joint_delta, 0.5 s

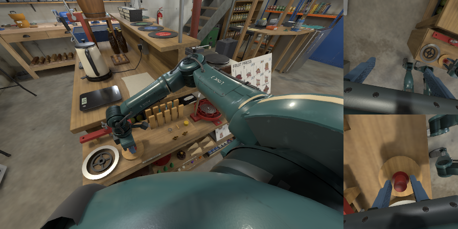R joints 88 19 -112 97 -95 68 -4, 420 -44 60, 0 0 -100, -99 11 0, 42. L joints 133 49 -116 80 -65 102 -152, 482 332 408, 0 0 -100, 0 -100 0, 110. Torso joints 368. Base. Head -35 46. Camera 95 -46 557, 56 -40 -72, -58 -82 0

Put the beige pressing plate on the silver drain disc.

R500500500499500500497459 B500500500
